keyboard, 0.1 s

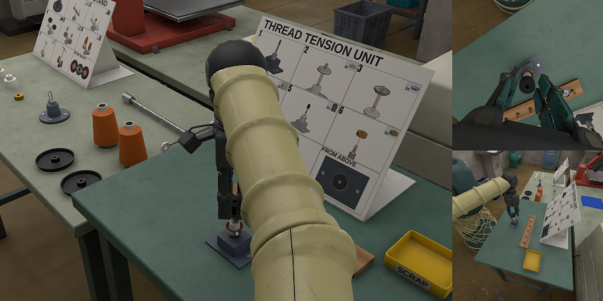R 14 513 641, 0 100 1, 5 -1 100, 36. Camera 620, 0 54 84, 100 0 0

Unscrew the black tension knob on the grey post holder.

> s1 e11
